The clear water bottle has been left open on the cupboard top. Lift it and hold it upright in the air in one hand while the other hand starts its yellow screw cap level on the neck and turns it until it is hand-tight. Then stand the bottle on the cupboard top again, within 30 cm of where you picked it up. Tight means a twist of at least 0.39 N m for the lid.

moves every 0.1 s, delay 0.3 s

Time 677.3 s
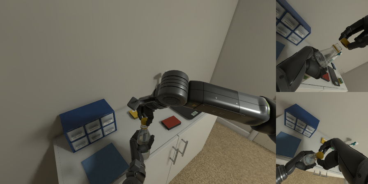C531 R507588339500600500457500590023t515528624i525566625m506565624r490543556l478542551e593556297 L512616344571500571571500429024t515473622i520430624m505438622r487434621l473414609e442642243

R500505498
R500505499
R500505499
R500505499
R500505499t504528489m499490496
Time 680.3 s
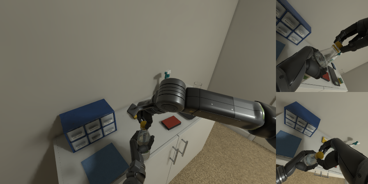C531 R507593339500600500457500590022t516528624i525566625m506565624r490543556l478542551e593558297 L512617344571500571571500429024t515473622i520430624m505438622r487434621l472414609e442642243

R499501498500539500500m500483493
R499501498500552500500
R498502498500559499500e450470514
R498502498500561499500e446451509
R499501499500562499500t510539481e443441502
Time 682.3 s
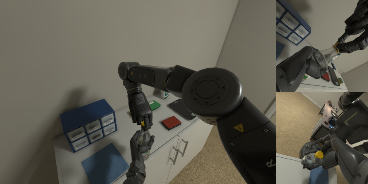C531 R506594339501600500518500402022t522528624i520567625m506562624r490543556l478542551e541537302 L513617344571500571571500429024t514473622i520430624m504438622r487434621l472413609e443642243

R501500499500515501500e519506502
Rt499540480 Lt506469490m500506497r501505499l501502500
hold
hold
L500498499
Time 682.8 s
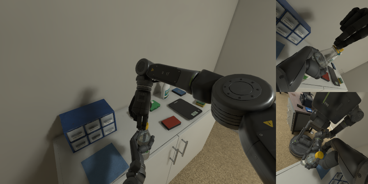C531 R506593339500600500473500404022t520528624i520567625m506563624r490543556l478542551e554540304 L513616344571500571571500429024t514473622i520431624m504438622r487434621l472413609e442641243

R501500499501505500500t499540480
R501501499501512500500e516504501 Lt506469490i500519496l499502500
R502500499501517500500
R502501499500519500500
R502501499500519500500t502539481i501475491m500484494 Lr500505498l499502500
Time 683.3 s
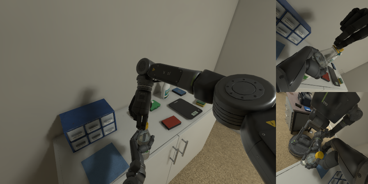C531 R506593339500600500469500405022t517528624i520567625m506564624r490543556l478542551e555541304 L513616344570500571571500430024t515473622i521430624m504438622r488434621l473414609e442642243

R501501499501518500500
R501500499501516500500 Ll500503500
R501500499501514500500t508538482i494479492m499483493
R501500499501514500500t511538482i493481492m498482492
R501500500501514500500 Lr500504499l500503500
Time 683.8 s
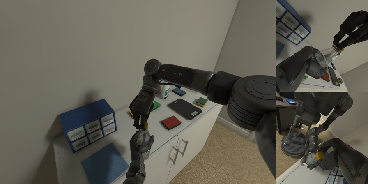C531 R506594339500600500442500418020t509530623i527564625m507565625r490543556l478542551e565541304 L512616344571499571571500429024t515473622i521430624m504438622r488435620l472417609e442642242

R501500500501514500500t514538482i496479492
R501500499501513500500
R500500499501513499500 Ll500503500
R500500499501514499500t513539481i496478491
R500500499501514500500
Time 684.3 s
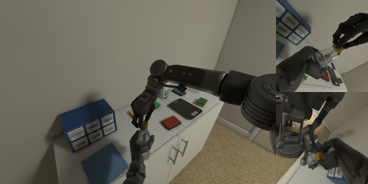C531 R507593339500600499426500433021t509529623i525565625m505565624r490543556l478542551e572539302 L513616344571499571571500429024t516474622i521430624m504438622r487435620l473420608e442642243

R501500499501514500500
R501500499501513500500
R501500499500514500500t514539481m501484493
R501500499500514500500
R501500499500514500500
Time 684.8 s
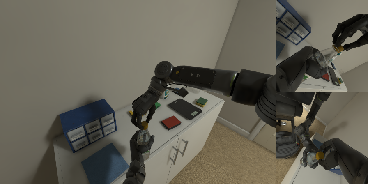C531 R507593339500600500412500452020t509529623i525565625m505564624r490543556l478542551e579537300 L513616344571499571571500429024t516474622i521430624m504439622r487435620l473421608e442642243

R501500499501512499500t516539480i495478491m499483492
R500500499501509499500
R500500499501506499500t518539480
R500500499501505500500
R500500499501505500500
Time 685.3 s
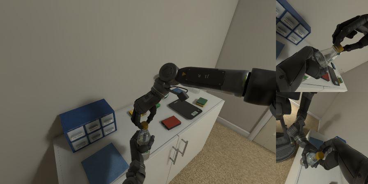C531 R507594339500600500405500470020t508529623i526564625m506565624r490543556l478542551e583534297 L513616344571499570570500429024t516474622i521430624m504439622r487435620l473421608e442642243

R501500499500506500500t519540480i495477491m499482492
R501500499500506499500
R500499499500499500500t521540479 L500498499500500500500
hold
Ri493477490
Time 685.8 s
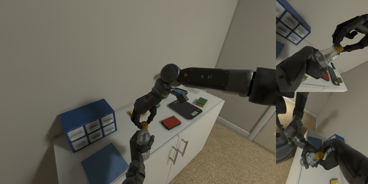C531 R507594339500600500403500476020t508529623i526564625m506565624r490543556l478542551e584533297 L513616344571499570570500429024t515474622i521430624m504439622r487435620l473421608e441642243

L499499500499499501500
hold
R500499499501498500500t512524491i497486495m500490496 L500498499t505470491l500503500
R500499499501491500500t501503500i501498500m500499500
R499499499500487500500t500499500i501500500m500501500
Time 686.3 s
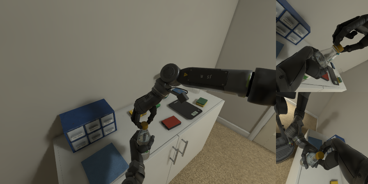C531 R507593339500600499404499473021t510529623i524565625m505565624r490543556l478542551e584534297 L513616344572499569569500428024t515474622i521430624m504439622r487435620l473421608e441641243

R499500499500486499500t500499500i501501500m500502500
R499500499500488499500t501499500i501502500m500502500
R499500498501490500500t501499500i501502500m500503500
R499499498500494500500t502493500i500507500m500507500r500499502l500499502
Rt504493500i498505500m501507500r500498506l500499503
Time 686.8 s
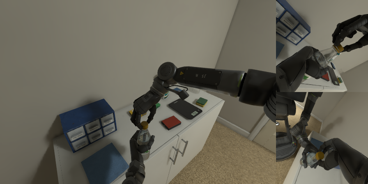C531 R507594339500600500410500456026t510526624i526567625m505567625r490543556l478542551e580536299 L513616344571499570570500429025t516474623i521431624m504439622r487435620l473422608e441641243

Rt505495500i498503500m501503500r500498504l501497504
Rt503500501i498500500m501500501r500497504l501499505
Rr500498504
R500498499t500498500i499503500m500503500l500500503
R500495499t500496500i500505500m500504500
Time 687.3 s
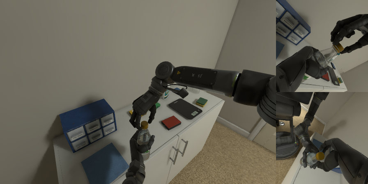C531 R506594339500600500412500452039t514519624i525573625m506573625r490541560l478539555e579537300 L513616344571499570570500429025t516474623i521430624m504439622r487436620l473423608e441642243

R500491499m500504500r500500502l500500502 L500499500
R502485499500500501500 L498500505
R505480498500501503500r500501501 L496501513
R515479496498504506500r500501501 L492504526500500501500
R524481494496507510500 L489506537t503469490i500518496m500505496r501503499l500503501e495498527
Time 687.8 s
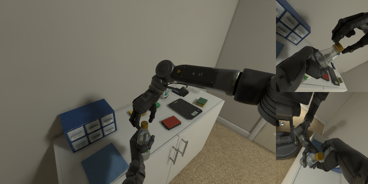C531 R507591339500600500412500452045t515517624i524577625m507577625r490539565l478539559e579536299 L512616344571499570570500429025t516474623i521430624m504439622r487436620l473423608e442642243

R534484492495510514500 L486509544501500501500e493497532
R539486491494511516500 L487510544501500501500e494496531
R542487490494512517500 L489515535l500501500e497497522
R542487490494512518500 L492518523e500498513
R541488489494512517500 L495520510t503468490i499519496m500506497e501500503
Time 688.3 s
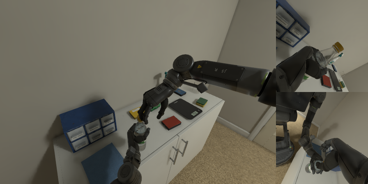C531 R516583337485599496409485461046t515516624i524577625m507577625r490540566l478539560e591536295 L508620359572499570570501428025t516474622i521431624m504439621r488436620l473423609e440641252

R539489489494511517500 L498517503500500501500e502500499
R532491491495509513500 L500513499e503500498
R523493494496506510500 L500508499e502500498
R512496497498503505500 L499504500e501500500
R504498498499501503500
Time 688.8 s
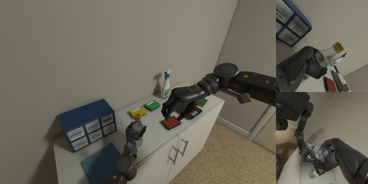C531 R534578332457590493412456481046t515516624i524577625m507577625r490540566l478539560e613545280 L505628368572499570570502428025t516474623i521430624m504439621r488435620l473422609e440640258

hold
R498499500
L499502499
Lt502469490
hold
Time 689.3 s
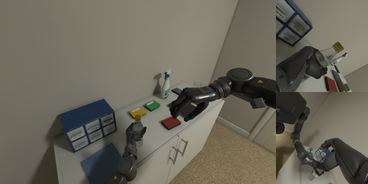C531 R539576332450586493415449486046t515516624i524577625m507577625r490540566l478539560e619548275 L506630368572499570570503428025t517474623i521430624m504439621r488436620l473422609e440640258

hold
hold
R498499500
hold
R498500500
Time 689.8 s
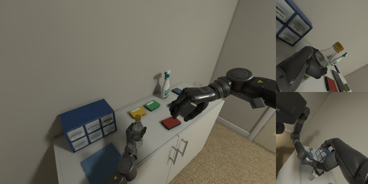C531 R538576332450586492415450486046t515516624i524577625m507577625r490540566l478539560e619548275 L506630368572499570570503428025t517474623i521430624m504439621r488436620l473422609e440640258

hold
hold
hold
L499499500
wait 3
L499498499t501469490r500502500
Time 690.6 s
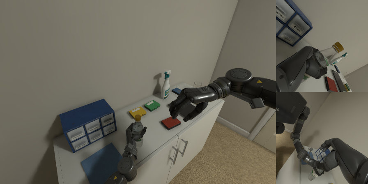C531 R538577332450586492415450486046t515516624i524577625m507577625r490540566l478539560e618548275 L506629368572499570570502428025t516474623i521430624m504439621r488436620l473422609e440640258

hold
hold
hold
hold
hold
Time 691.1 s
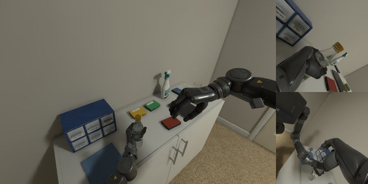C531 R538577332450586492415450486046t515516624i524577625m507577625r490540566l478539560e618548275 L506629368572499570570502428025t515474622i521430624m504439621r488435621l473422609e440640258

hold
hold
L499499499t502474492i500516496m500505497r500503499
Lt501489498i500507499m500502499r500501500l500501500
Lt500501500i500499500m500499500r500499500l500499500
hold
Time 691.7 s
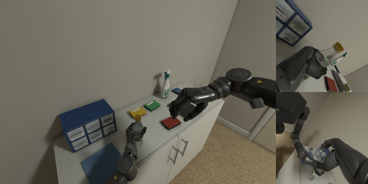C531 R538577332450586492415450486046t515516624i524577625m507577625r490540566l478539560e618548275 L506629368572499570570502429025t515474622i521430624m504439621r488435621l473422609e440640257

Lt500499500i500499500m500498500r500498500l500498500
Lt500499500i500499500m500498500r500497500l500498500
Lt500501500i500496500m500494500r500494500l500496500
Lt500510501i500489501m500482503r500486501l500491500
Lt500519501i500481500m500479503r500484501l500487498
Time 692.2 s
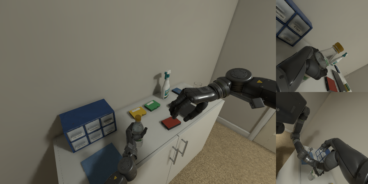C531 R538577332450586492415450486046t515516624i524577625m507577625r490540566l478539560e618548275 L506629368572499570570502428033t515479623i521427624m503437622r488433621l473419608e440640257

Lt500525500i500478500m500477503r500482501l500487497
Lt500516500i500487500m501483501r500483500l501489496
Lt500507500i500496500l500497499
Lt500500501
hold
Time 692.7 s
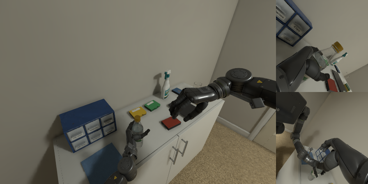C531 R538577332450586492415450486046t515516624i524577625m507577625r490540566l478539560e618548275 L506629368572500570570502428082t515503624i521403625m504409625r488410622l473402605e440640258

Lt500499500
L497501497
L493503494
L487502488
L481499482m500499500
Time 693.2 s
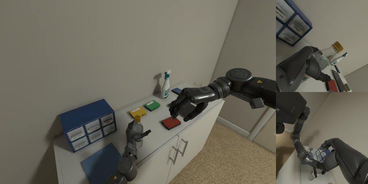C531 R538577332450586492415450486046t515516624i524577625m507577625r490540566l478539560e618548275 L506629368572500570570502428084t515503624i521404625m504404625r488404622l472402606e440640257

L476495476499500500500
L472491473498499502500e469497479
L471481473494499505500e461494487
L473473474490499508500e457490499
L477469478488500510500
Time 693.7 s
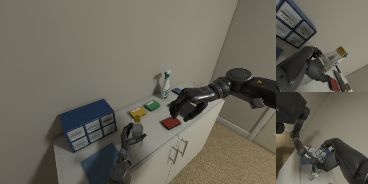C531 R538577332450586492415450486046t515516624i524577625m507577625r490540566l478539560e618548275 L498629361571501570570502429084t515503624i521404625m504404625r488404622l472402606e434641251

L482472481488501510500
R499499500 L488479487491501508500
L494487492494501505500
L498494497
hold
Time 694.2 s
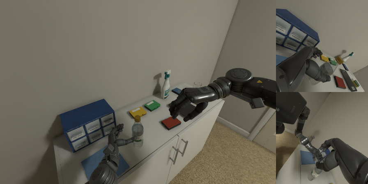C531 R538576332450586492415450486046t515516624i524577625m507577625r490540566l478539560e619548275 L487619350569521569570500429084t515503624i521404625m504404625r488404622l472402606e417636251

hold
hold
hold
hold
hold
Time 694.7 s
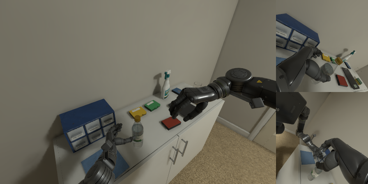C531 R538576332450586492415450486046t515516624i524577625m507577625r490540566l478539560e619548275 L486617349569526567570500428084t515503624i521404625m504404625r488404622l472402606e414635253

hold
hold
hold
hold
hold
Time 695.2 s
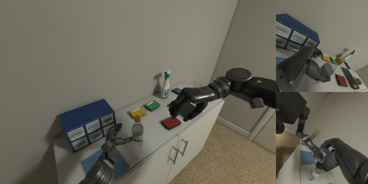C531 R538576332450586492415450486046t515516624i524577625m507577625r490540566l478539560e619548275 L486617349569526567570500428084t515503624i521404625m504404625r488404622l472402606e414635253

hold
hold
hold
hold
hold
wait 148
done
